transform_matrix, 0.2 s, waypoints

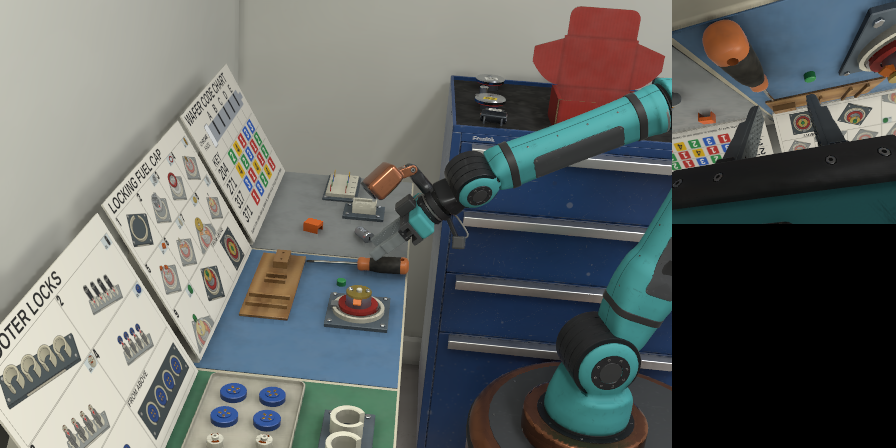R 529 -56 870, 70 -18 -69, 25 97 0, 50. Camera 905 1481 1627, -17 -90 -41, -99 16 5
matrix: -0.664 0.252 0.703 0.529 0.174 0.968 -0.183 -0.056 -0.727 0.001 -0.687 0.870; gripper: 0.050

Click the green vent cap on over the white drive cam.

matrix: -0.630 0.231 0.741 0.575 0.153 0.973 -0.173 -0.031 -0.761 0.004 -0.648 0.864; gripper: 0.035
